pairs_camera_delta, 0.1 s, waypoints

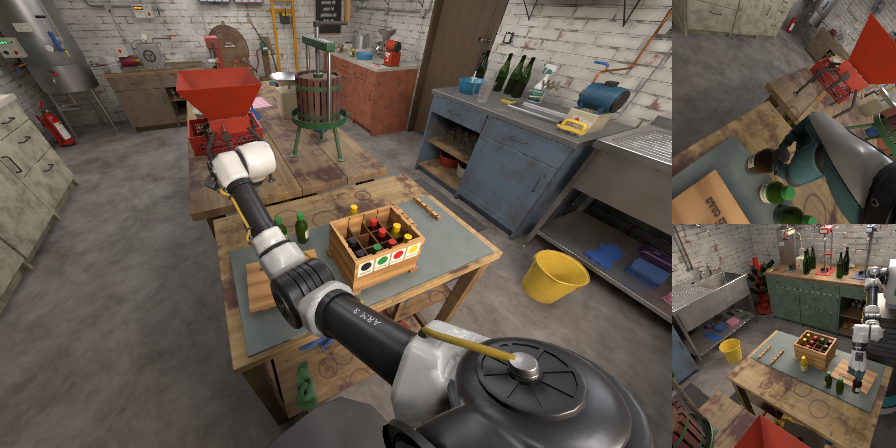R -263 -45 730, -2 74 68, -68 -51 53, 8, tips 15 30 124, 16 63 126, 7 44 64, -10 41 57, -21 41 52. Base. Head -35 40. Camera 664, 2 -74 -67

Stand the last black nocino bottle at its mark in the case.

position x=+61 y=-36 z=-32 rotation rx=+0.0 ry=-1.8 rz=-1.6 grip=-8 thumb thumb_x=+1 thumb_y=+17 thumb_z=-5 index index_x=+2 index_y=-17 index_z=-6 middle middle_x=+0 middle_y=+1 middle_z=-2 ring ring_x=+0 ring_y=+0 ring_z=+0 little little_x=+0 little_y=+0 little_z=-1 | base forward=+0 left=+0 turn_left=+0.0 | head pan=+0.5 tilt=-0.1
